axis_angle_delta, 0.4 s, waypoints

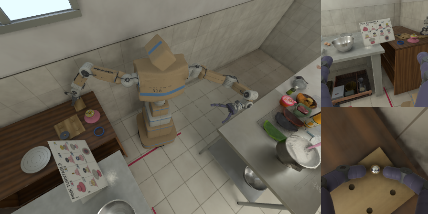R -155 -806 14, -15 -43 -89, -94 33 0, 22, tips 0 -20 130, 0 19 131. L 435 291 368, 8 -99 -7, -100 -7 -5, 126, tips 0 75 146, 0 -74 147. Base. Camera 786 -300 1235, -48 20 -85, 27 96 7

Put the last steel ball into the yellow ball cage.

right position: 0.0 0.0 0.0; rotation: 0.04 0.99 -0.14 0.1; gripper: 1.2; thumb: 0.0 0.5 0.0; index: 0.0 -0.5 0.0
left position: 0.0 0.0 0.0
base: 0.0 0.0 0.0
